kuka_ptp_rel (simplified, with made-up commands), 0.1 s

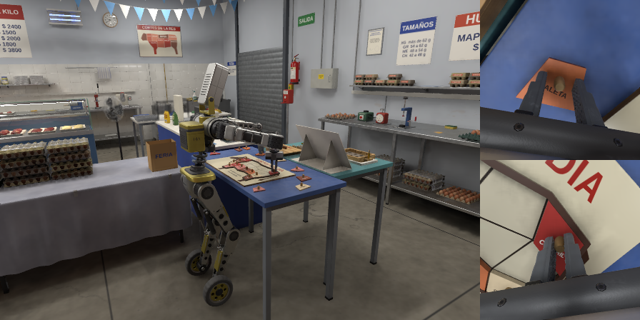R joints 77 53 -91 112 -101 83 9, 400 -212 35, 0 0 -100, 78 -63 0, 12. L joints 78 30 -86 50 -91 76 -41, 601 252 26, 7 -12 -99, -87 -50 0, 34. Torso joints 424. Base. Camera -660 -1717 629, 46 85 -27, 88 -48 -2

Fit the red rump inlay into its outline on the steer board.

R: GRIP(0.4)
